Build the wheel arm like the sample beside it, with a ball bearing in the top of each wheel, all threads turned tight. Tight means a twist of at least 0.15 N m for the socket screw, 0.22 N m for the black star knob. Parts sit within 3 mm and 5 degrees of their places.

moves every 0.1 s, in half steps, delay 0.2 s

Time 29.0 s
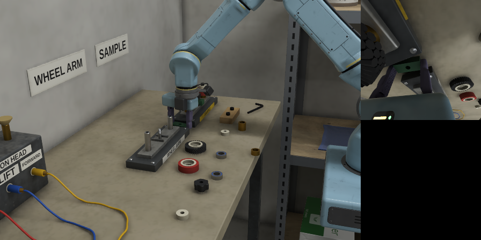C521 R507619542500600500584500445052e568514535

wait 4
R500490500
R500478500
R500458500
R499440498
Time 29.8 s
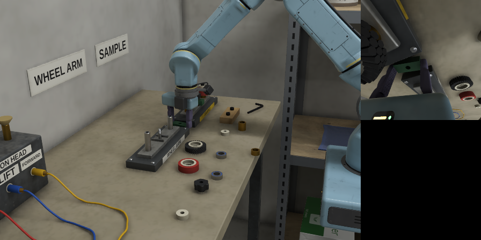C521 R507617542501600500584500445051e569513535

R498424490500498500500
R492422477500494500500
R483436453500490500500
R474456428500488500500
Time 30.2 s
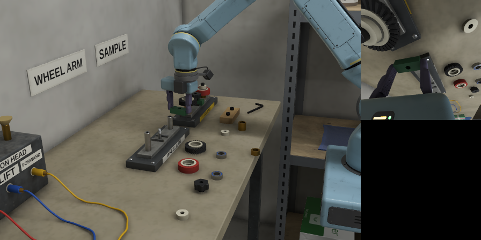C521 R507602540500600500585500447051e575508531

R467476408500484500500
R464492398500482500500
R465512404500482500500
R470526419500486500500
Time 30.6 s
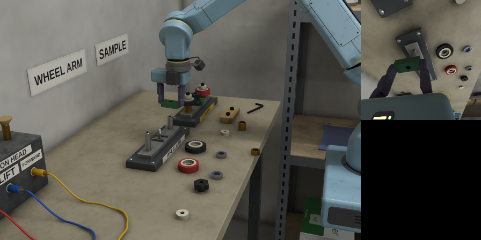C521 R500596521500600500590500457051e572507523

R479530444498490501500
R489524467498494501500
R496512486
R498504495
